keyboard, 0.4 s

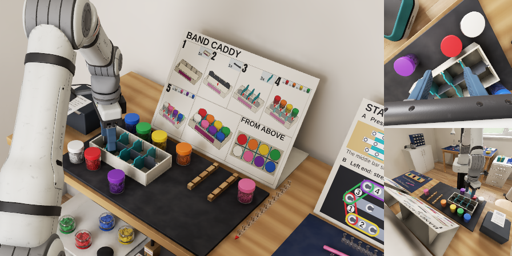R -168 855 1128, 0 100 0, -36 0 93, 55. Camera 954, 3 58 81, 100 -5 0

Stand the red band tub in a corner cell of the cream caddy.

> a36 f9 s4 e12
